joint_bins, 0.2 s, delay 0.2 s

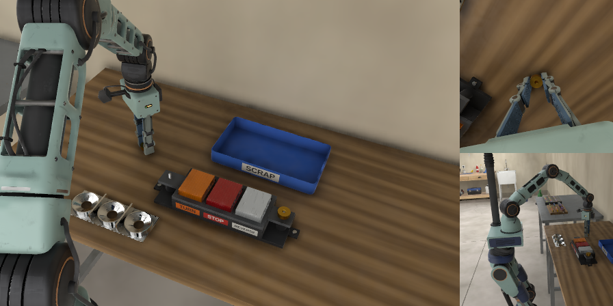R joints -21 51 -5 81 6 48 49, 585 183 886, 0 0 -100, 58 82 0, 26. Torso joints 397. Base. Camera -139 -317 1660, 69 25 -68, 38 -93 4

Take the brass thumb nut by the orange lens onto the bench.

128 128 128 128 128 128 128 0 128 128 128 128
